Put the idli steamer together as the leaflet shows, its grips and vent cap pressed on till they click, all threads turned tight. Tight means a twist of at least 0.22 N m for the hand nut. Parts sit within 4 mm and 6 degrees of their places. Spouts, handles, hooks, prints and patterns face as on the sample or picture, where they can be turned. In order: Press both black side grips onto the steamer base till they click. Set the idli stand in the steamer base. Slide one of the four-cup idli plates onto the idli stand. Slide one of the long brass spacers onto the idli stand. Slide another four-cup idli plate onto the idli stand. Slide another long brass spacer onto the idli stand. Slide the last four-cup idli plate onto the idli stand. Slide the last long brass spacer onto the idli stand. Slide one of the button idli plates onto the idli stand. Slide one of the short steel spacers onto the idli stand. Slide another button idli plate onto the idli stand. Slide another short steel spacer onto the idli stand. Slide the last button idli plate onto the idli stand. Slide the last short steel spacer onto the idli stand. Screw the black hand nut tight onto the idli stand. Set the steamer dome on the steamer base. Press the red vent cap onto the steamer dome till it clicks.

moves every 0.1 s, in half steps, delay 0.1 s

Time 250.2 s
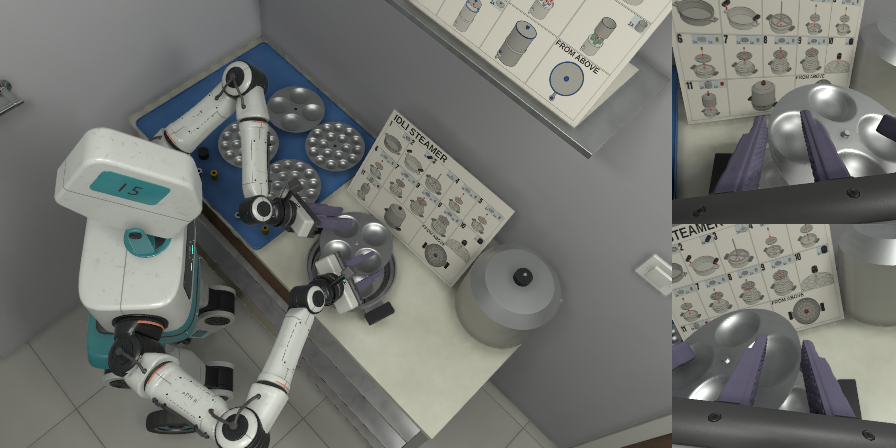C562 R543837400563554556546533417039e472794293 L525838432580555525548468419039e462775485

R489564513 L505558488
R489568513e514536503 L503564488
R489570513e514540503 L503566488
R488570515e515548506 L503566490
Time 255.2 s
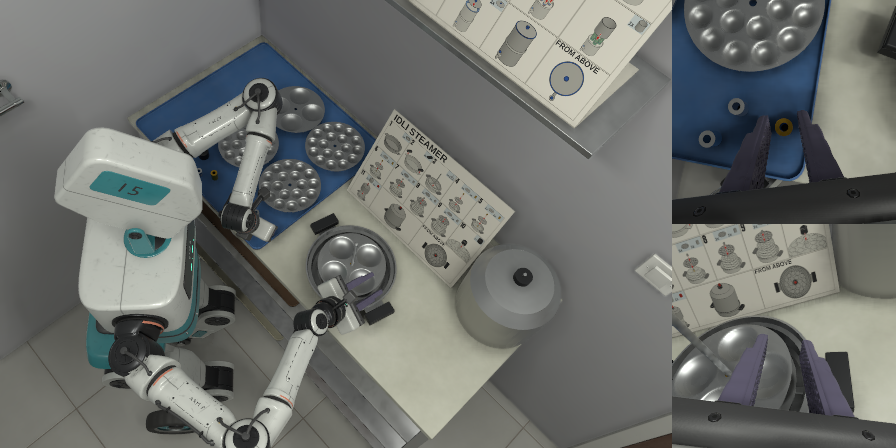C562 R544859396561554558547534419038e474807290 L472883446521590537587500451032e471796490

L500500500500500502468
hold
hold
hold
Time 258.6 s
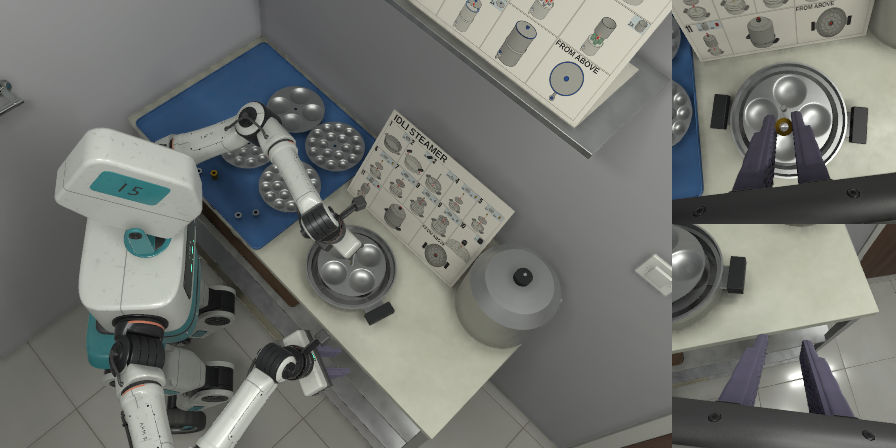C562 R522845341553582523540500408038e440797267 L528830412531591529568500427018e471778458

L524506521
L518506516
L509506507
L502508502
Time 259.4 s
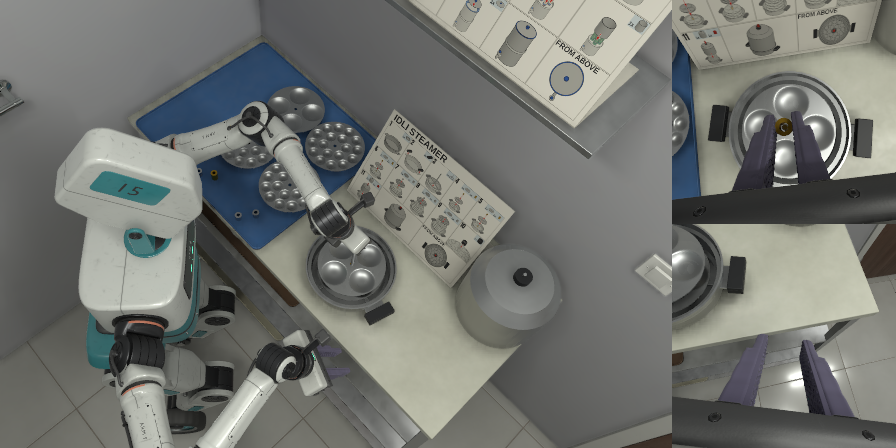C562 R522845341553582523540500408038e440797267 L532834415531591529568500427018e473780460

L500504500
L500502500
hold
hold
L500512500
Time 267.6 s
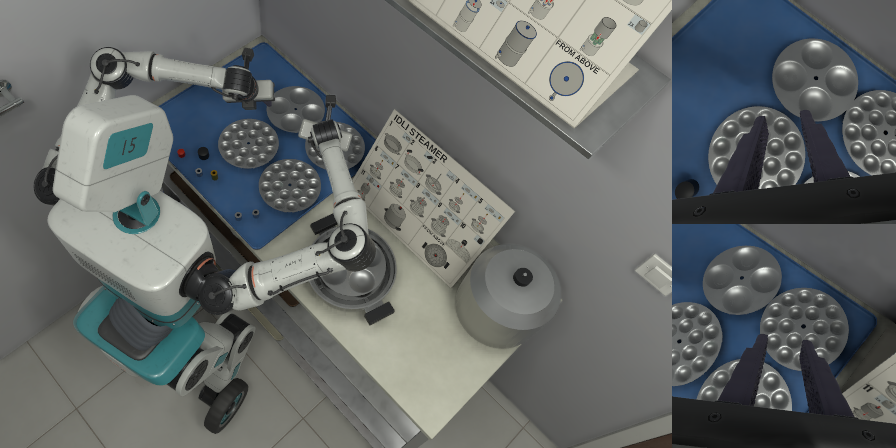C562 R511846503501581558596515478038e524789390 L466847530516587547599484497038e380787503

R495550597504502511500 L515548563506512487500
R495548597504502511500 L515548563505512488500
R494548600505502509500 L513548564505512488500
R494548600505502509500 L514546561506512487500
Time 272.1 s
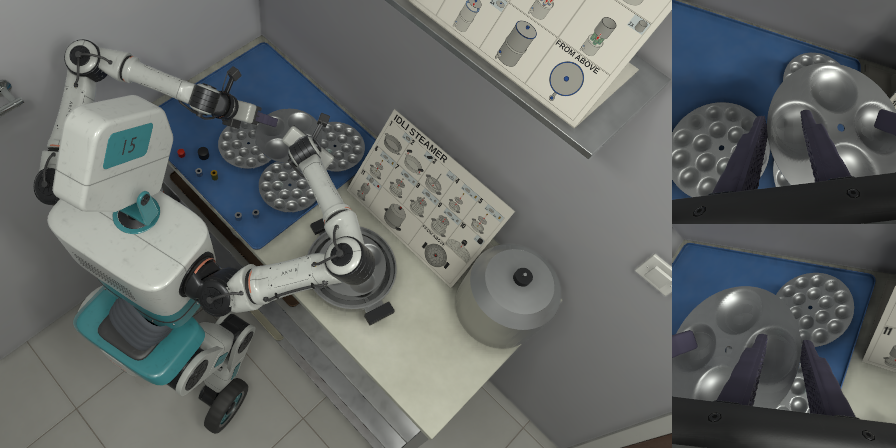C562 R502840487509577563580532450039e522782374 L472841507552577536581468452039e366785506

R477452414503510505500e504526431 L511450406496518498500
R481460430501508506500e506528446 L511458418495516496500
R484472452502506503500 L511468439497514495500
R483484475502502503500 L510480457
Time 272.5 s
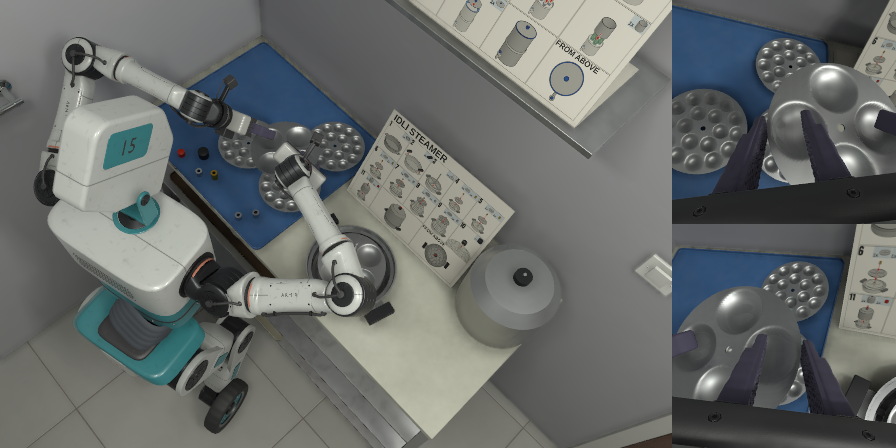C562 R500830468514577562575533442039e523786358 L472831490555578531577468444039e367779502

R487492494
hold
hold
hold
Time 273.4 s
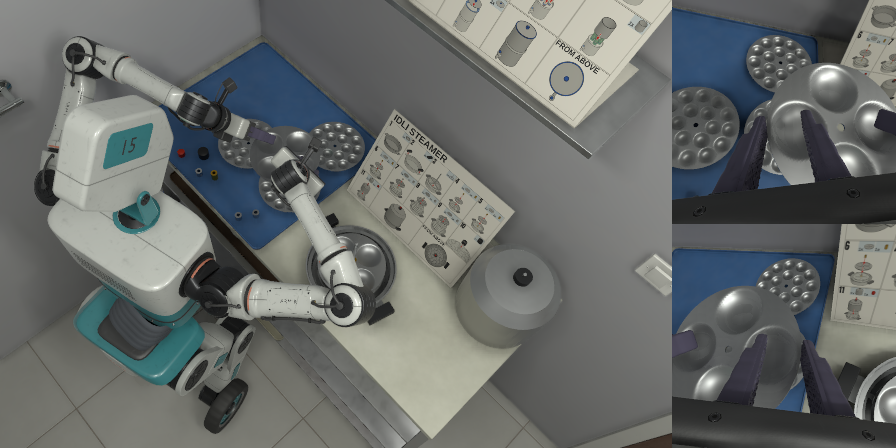C562 R500828463516578561573532440039e522787355 L472829486556578530575468442039e369778502

B500500492
B500500490
B500500489
B500500488
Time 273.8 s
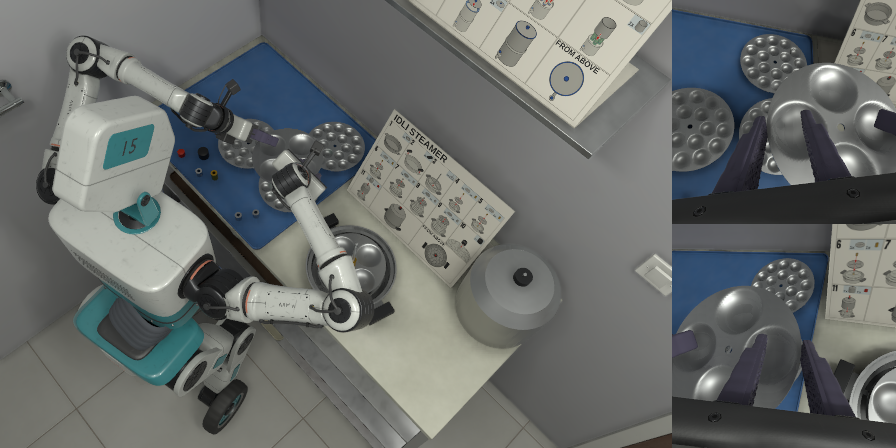C562 R502828460517578561572532438039e521787352 L474829484556578528574468440039e371778502

B500500487
B500500486
B500500485
B500500484
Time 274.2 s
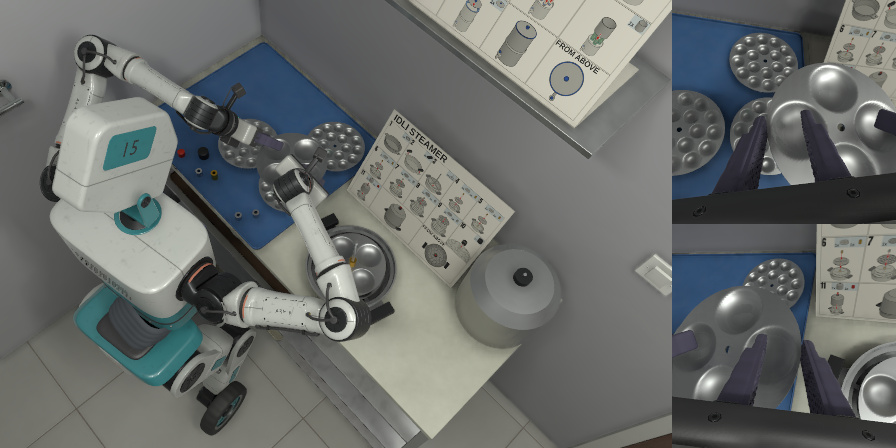C562 R504828456520578560570532436039e519787347 L478829481557578526571468437039e376778503

B500500483
B500500483
B500500483
B500500483
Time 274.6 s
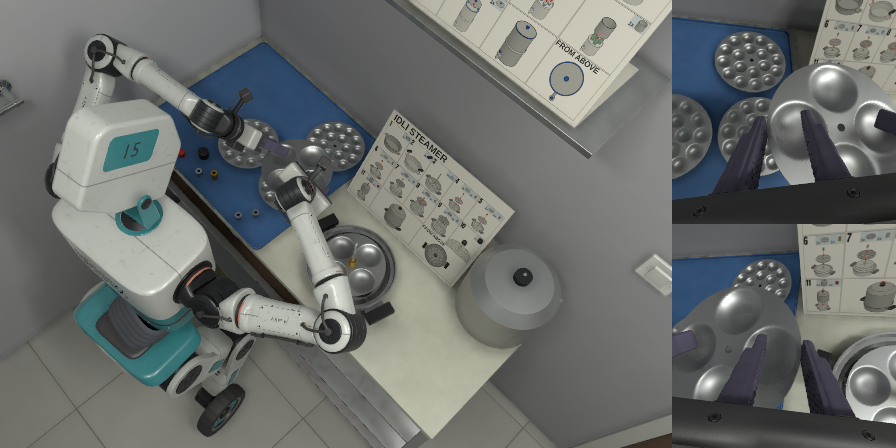C562 R507828450523578559566532432039e517787341 L482829477559578523568468434039e381778504

B500500483
B500500483
B500500484
B500500485
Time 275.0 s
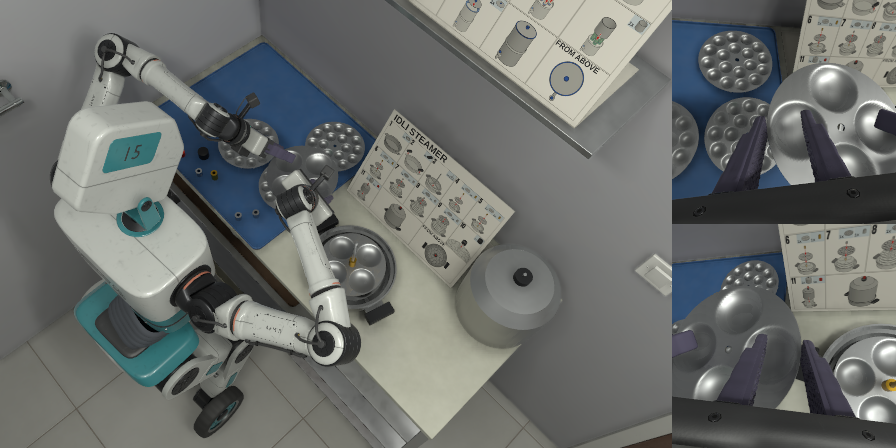C562 R510828444526578557562532429039e514787334 L487829472560578520564468430039e387778505

B500500485
B500500486
B500500487
B500500489
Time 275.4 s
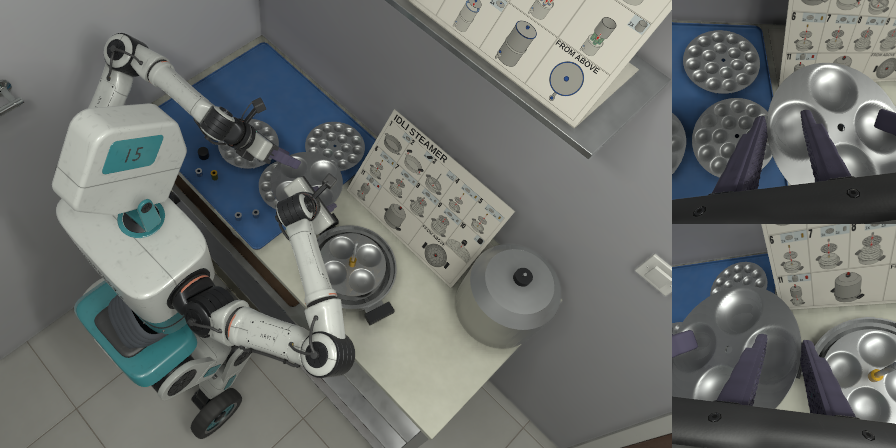C562 R512828439528578556559532426039e511787329 L490829468561578517561468427039e392778505

B500500490
B500500491
B500500492
B500500494
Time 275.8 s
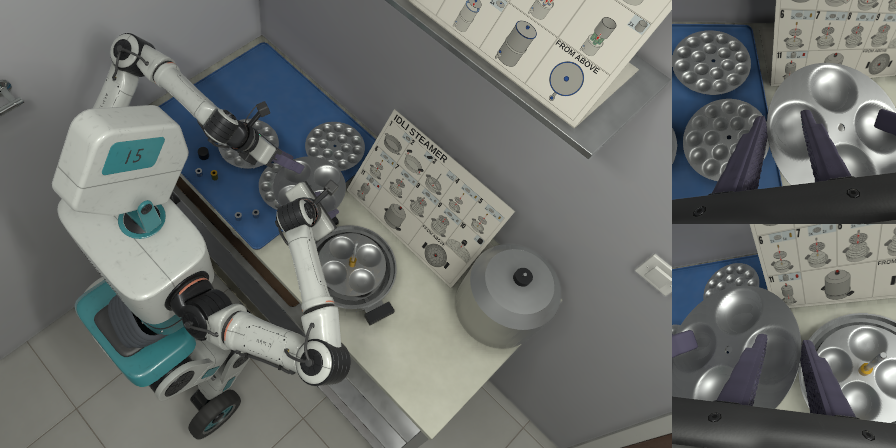C562 R514828435530578555556532424039e508787325 L493829464561578515558468425039e396778505

B500500496
hold
B500500497
B500500486
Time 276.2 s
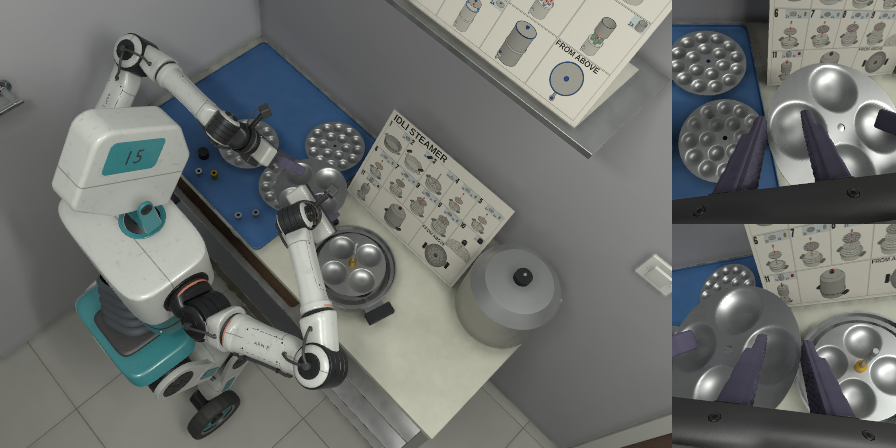C562 R514828434531578555556532423039e507787323 L493829463561578514557468425039e397778505

B500500469
L507496482 B500500458
B500500458
R492498509 B500500469
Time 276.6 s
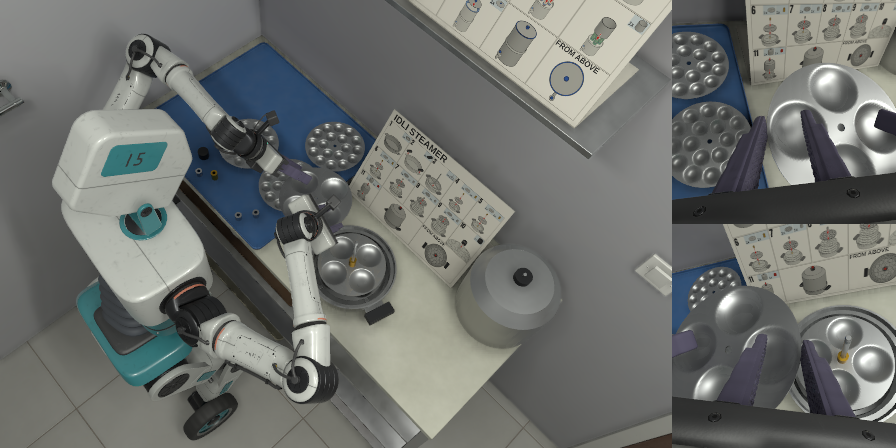C562 R517828424535578552549532419039e501787315 L498829455562578509551468420039e406778505

B498500486
R492498514 L504494485 B489500498
B476500502
B467500501
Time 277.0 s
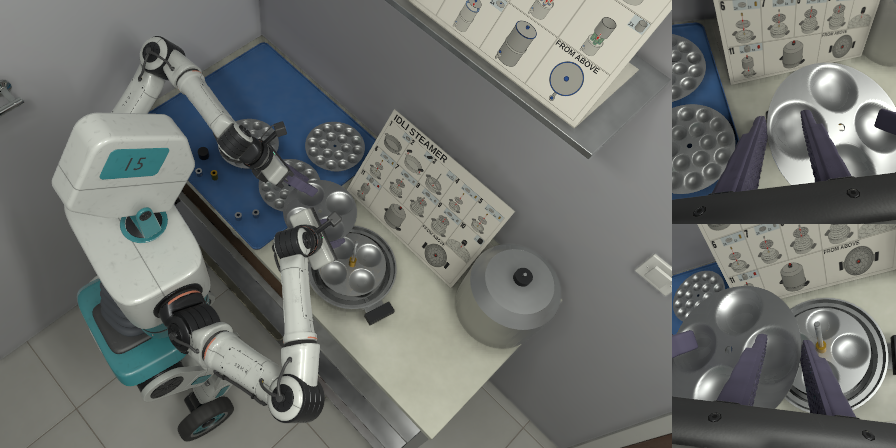C562 R517829416538578550544532416039e495787308 L501829448562578506547468417039e411778503

B468500500
B481500500
hold
hold
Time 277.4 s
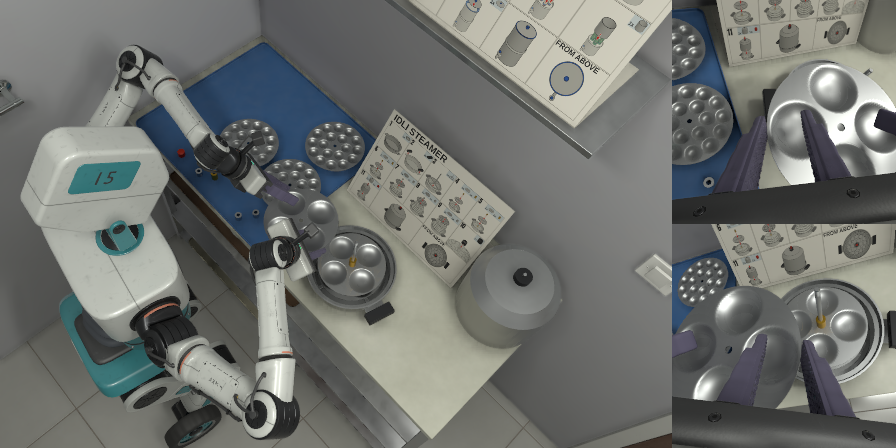C562 R506828409539577550545532416039e485787301 L489828441563577506547468417039e400778496

hold
hold
hold
hold
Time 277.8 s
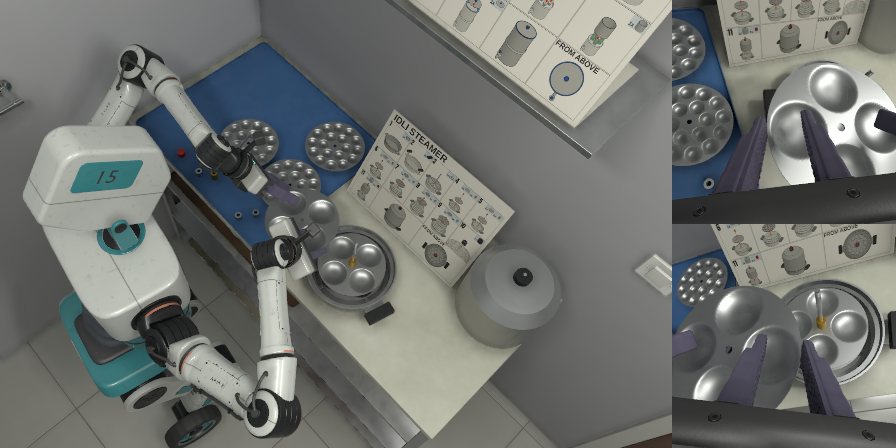C562 R507828410538578550545532416039e486787302 L490829442563578506547468417039e401778496

R514500505 L525498477
R537502498 L549498469
R553504493506496502500 L564500463
R559502492 L566500463495502496500
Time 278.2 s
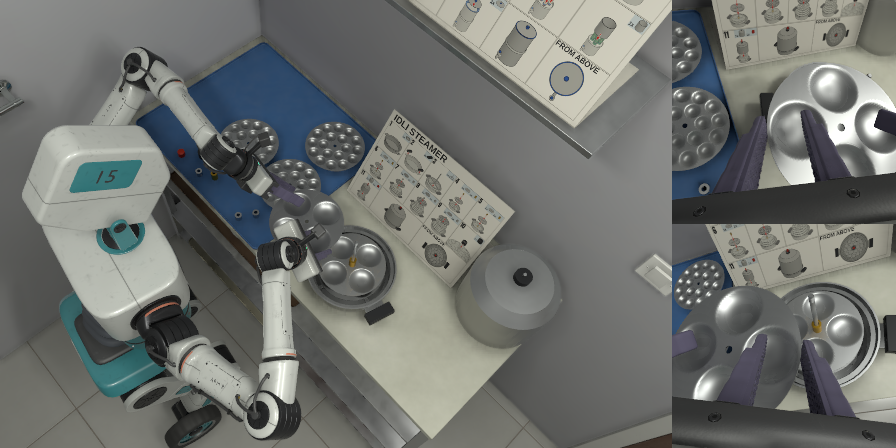C562 R512829408538578550545532416039e486789300 L495829441563578506547468417039e404778494

R560500493504496501500 L569500462
R560500493504496501500 L569500462495502496500
R559502492504496501500 L570500461
R559502492504496501500 L569500459
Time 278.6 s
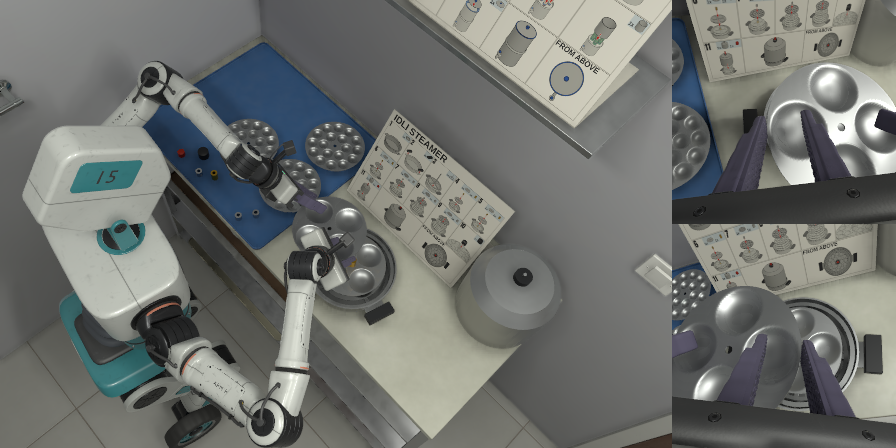C562 R528829404537578551546532417039e487795298 L511830436562578507549469418039e417781483

R555502494504496501500 L564498463494502495500
R545502497504496501500e502502501 L557500465
R529504502504496501500 L540502470
R514504505 L522504474496504495500
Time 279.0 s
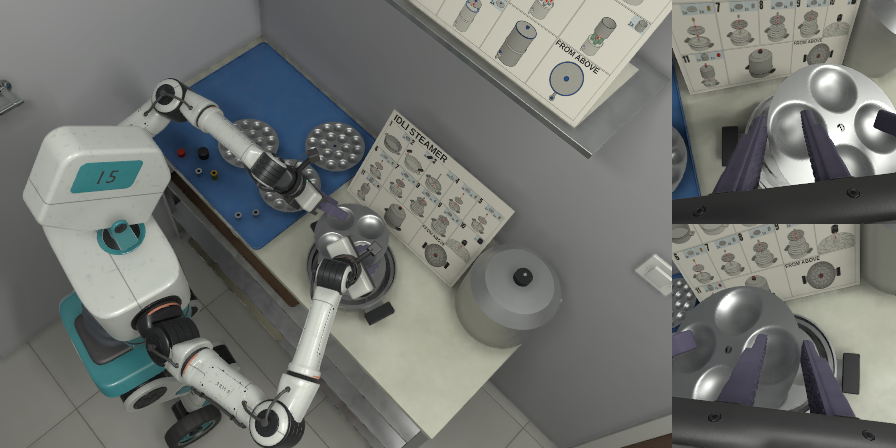C562 R540831400537578551547532418039e488796298 L523831432562578507549468419039e423784475

R500510510 L511508478
R494514511 L507512480
R492516511 L505514481
R492514511 L503514480
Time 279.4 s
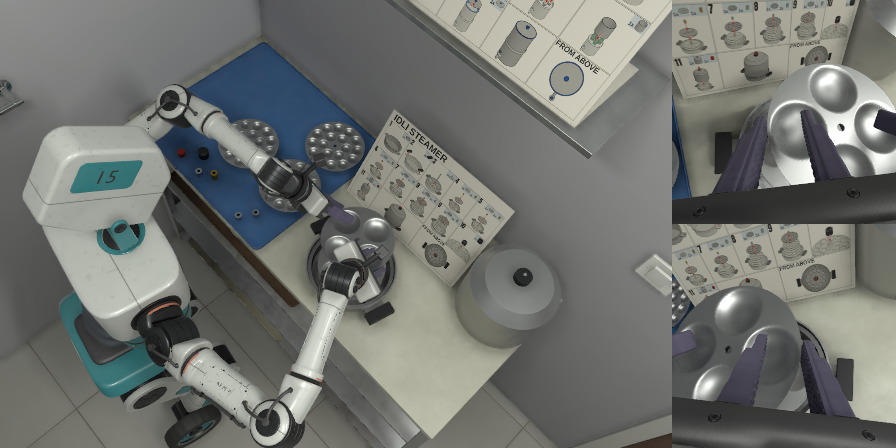C562 R542833400537578551547532418039e488797298 L524833431563578508549468419039e424785474

R492512511 L502510481
R490510513 L503506482
R490508513 L503506482
R492506511 L503506482
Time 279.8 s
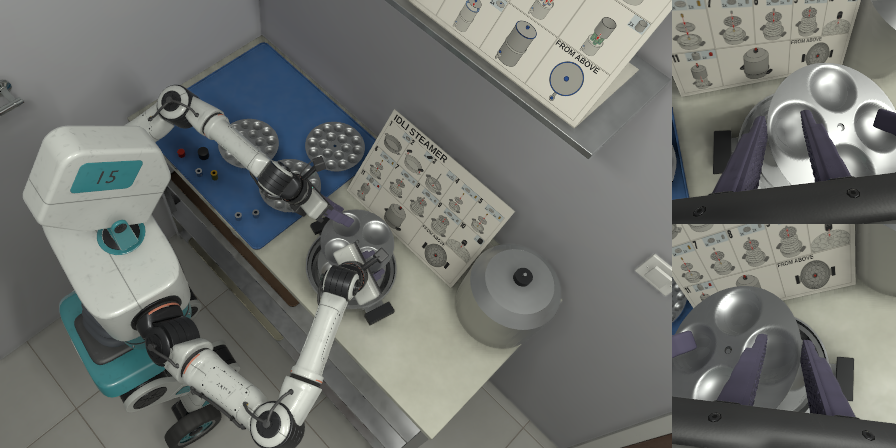C562 R542836400537577551547532418039e488799298 L524836431563577508549468419039e424786475

hold
hold
hold
R492524511 L503522482
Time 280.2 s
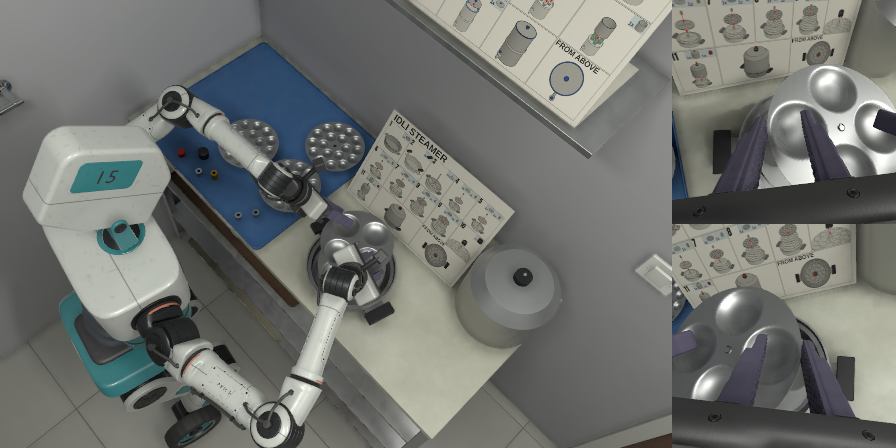C562 R542837400537577551547532418039e488799297 L524837431563577507549468419039e425787475

R493548512 L503548482
R494564511 L505562481
R492568511 L503566482
R492570511 L503568482e510526503
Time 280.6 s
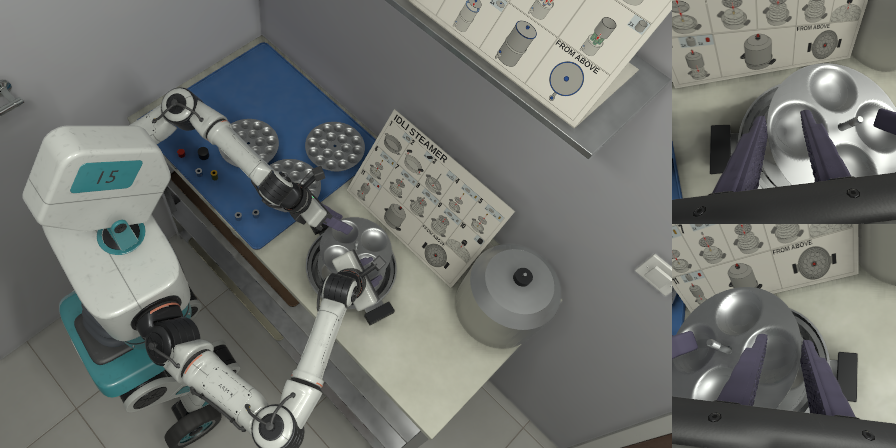C562 R542850400537577552547532418039e488803296 L524850431563577507549468419039e426792476

R492566511 L503562482e510524500
R493552510 L503548482e508520499
R493536510e503520500 L503532482e507518500
R494520508e504520501 L501516486
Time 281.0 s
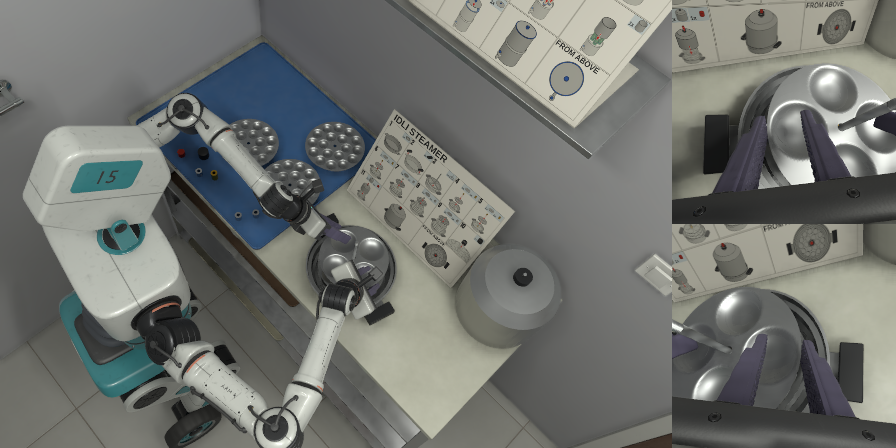C562 R542861400537577552547533418039e489807296 L524862431563577507549468419039e428796477

R495512504 L498508489
R497504500 L496502495
R501500496 L495498504
R504500491 L493498510
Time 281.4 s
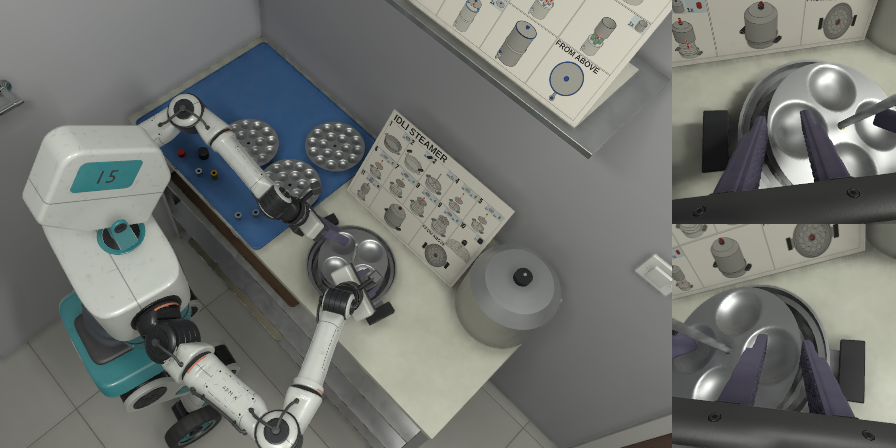C562 R542863399536577553548534419038e488809295 L524863431564577505548466419038e427797479

R507500488 L493498512
L496498509
hold
R500500500
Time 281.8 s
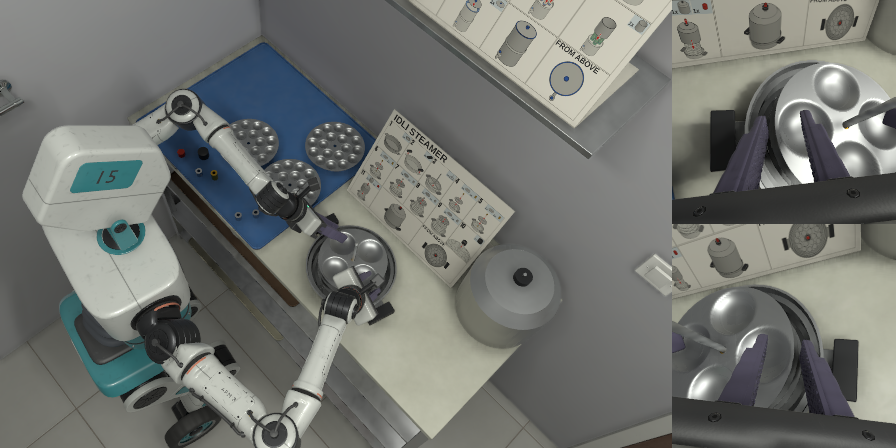C562 R543863398536577553548534419038e488810294 L522863433564577505547466419038e426796481

hold
R501496498 L499496502
R504476495 L497478508
R504458491 L492460511500500500494
R504460491 L483462515500498500500
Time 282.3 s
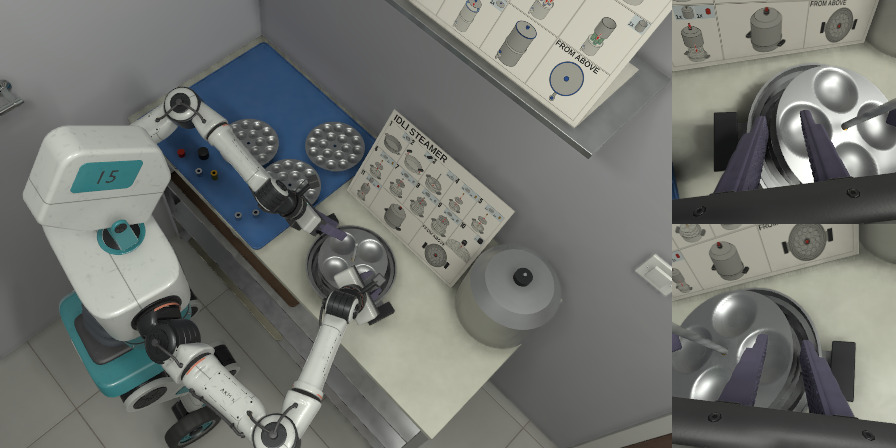C562 R544858397536577553548534419038e487810293 L522858434564577505547466419038e424794482

R503472492 L475476519500496503500
R502486497 L470492523502490504500
R503496500 L462502526504486505500
L442512539505480506500e479478514
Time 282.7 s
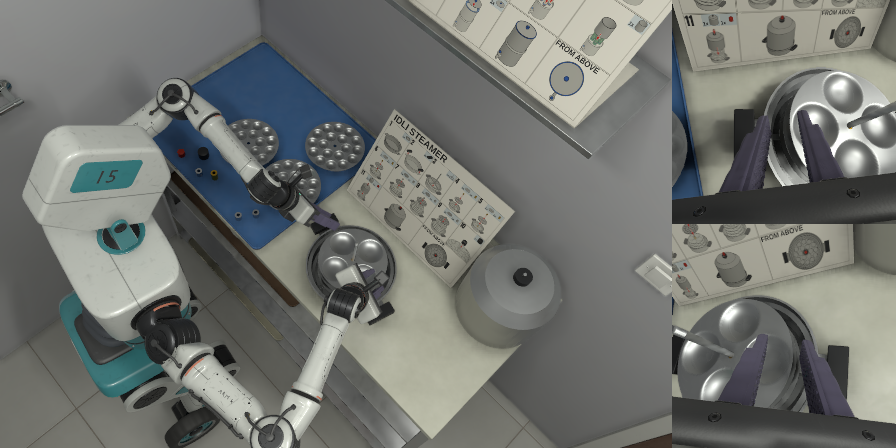C562 R544854396536577553548534419038e487809293 L516855438562578509552467421032e422791484

R499500502 L424518550504474508500e473476519
L415518556506470509500e470476520
L411520558507470510500e470478520
L410520559506470512500e470482523
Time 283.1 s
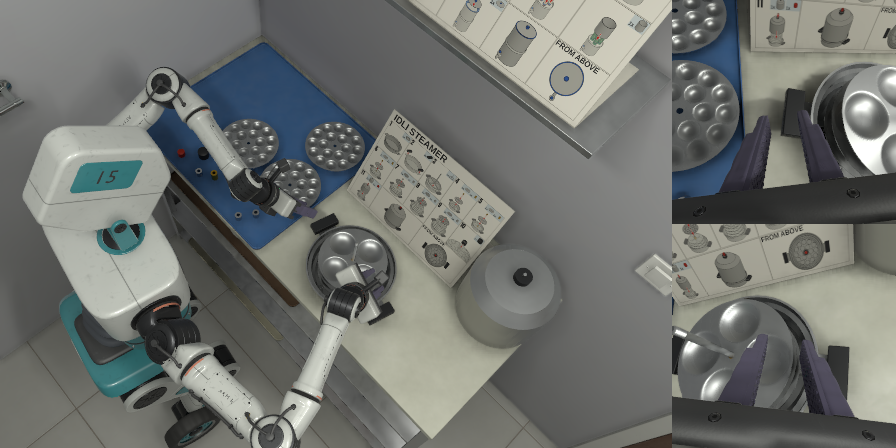C562 R544854396536577553548534419038e487809293 L499859449555580523568473432032e416787488

L410518559504470511500e470486523
L408520558504470511500e471488521
L408520558506470512500e473490519
L408520558507470510500e473492519
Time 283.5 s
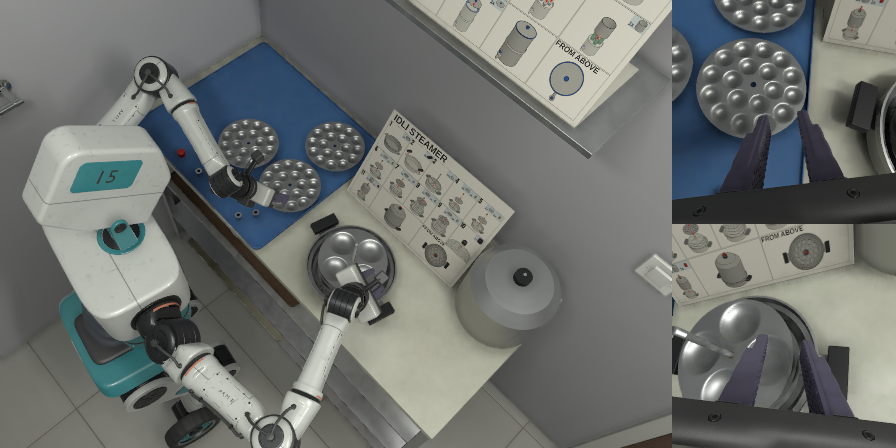C562 R544854396536577553548534419038e487809293 L479863462542583537583481448032e409783494

L406518557507470510500e471494518
L406518557506470512500e470496520
L406518557506470512500e471498521
L406518557506470509500e469500521
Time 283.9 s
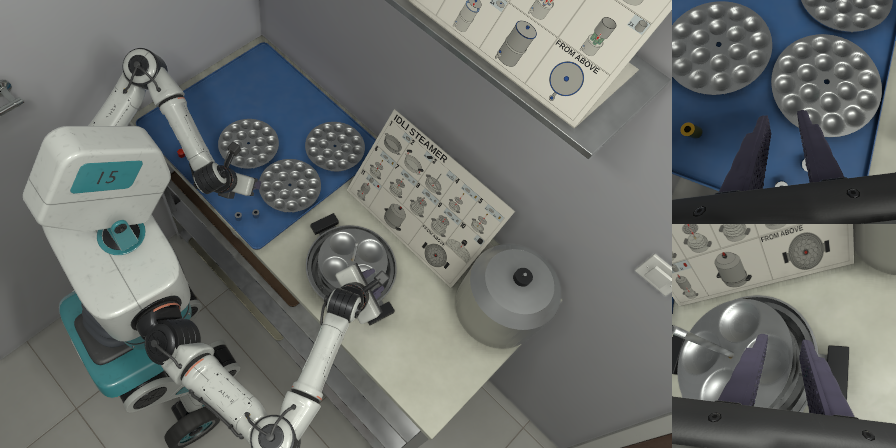C562 R544854396536577553548534419038e487809293 L458867475526583548594490467032e402782498

L409518554506470509500e467502523
L414516550504472511500e468502519
L425514546506474509500e473506519
L442510534505480506500e479508514
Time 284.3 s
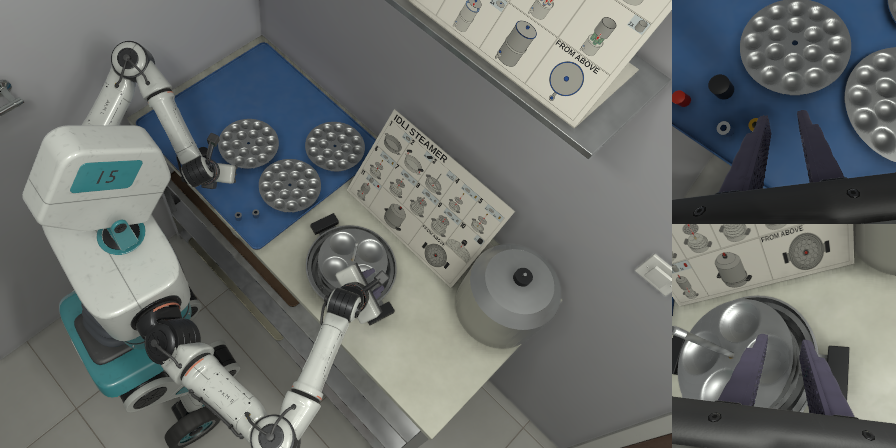C562 R544854396536577553548534419038e487809293 L439870486510583555599497488032e394782504

L461508521504488505500e487506510
L482502511502494504500e494500505
hold
hold
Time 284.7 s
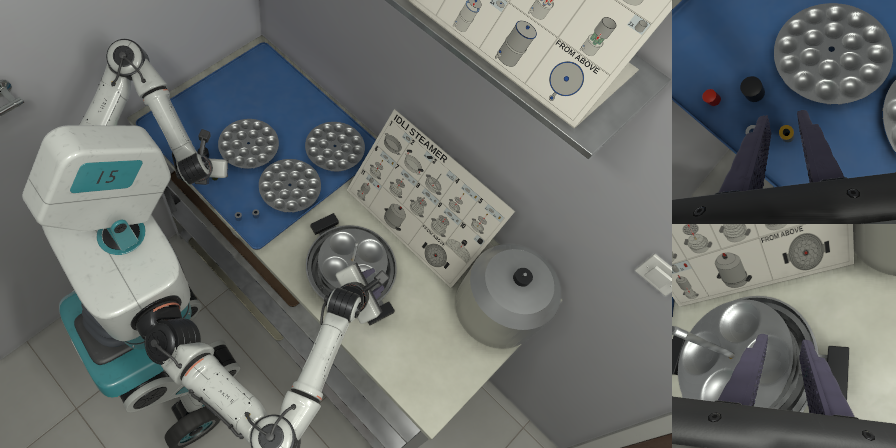C562 R544854396536577553548534419038e487809293 L432872491502582558600500496032e390783506

hold
hold
hold
L500518500
L502536501
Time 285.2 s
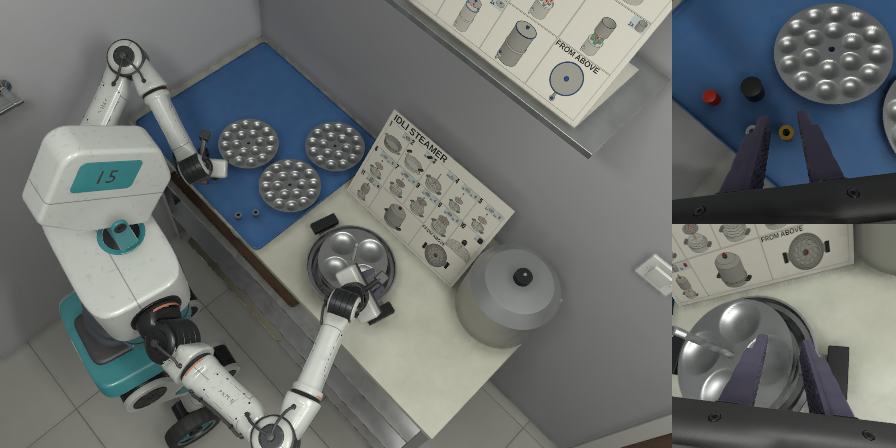C562 R544854396536577553548534419038e487809293 L432872491502582558600500496032e391783506

L499542502
L500540500
L500532500
L500522500
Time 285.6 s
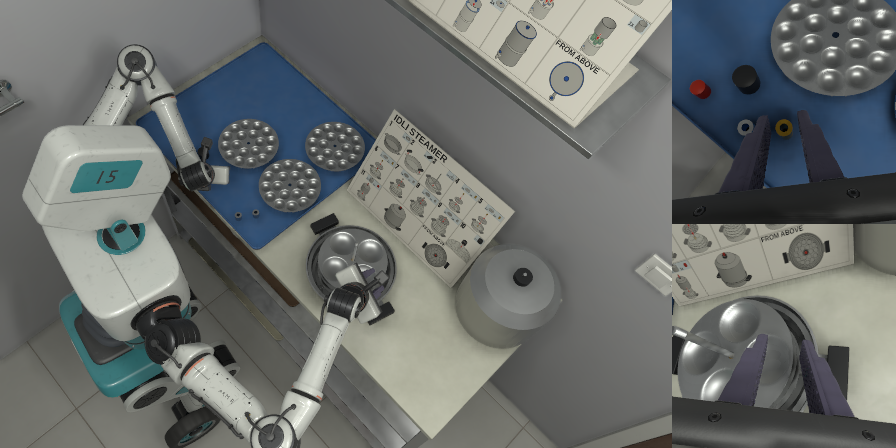C562 R544854396536577553548534419038e487809293 L432881491502582558600500496032e395788507

L500510500
hold
L500500500
L500500500498500499468
hold
